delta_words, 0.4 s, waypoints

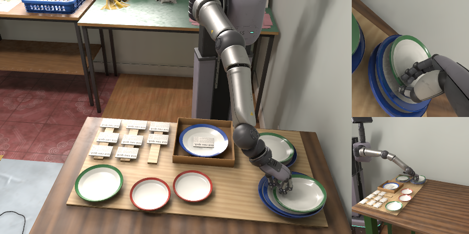R 307 760 621, 12 99 -7, 87 -13 -47, 10, tips 12 25 104, 20 46 105, 5 49 105, -8 35 49. Base. Camera 796, 0 62 78, 100 -1 0

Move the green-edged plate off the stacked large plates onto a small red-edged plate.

R right 4 up 30 near 3 tipnear 9 tipright 18 close 10t502517494i498492497m500491496r500501498 B500500500
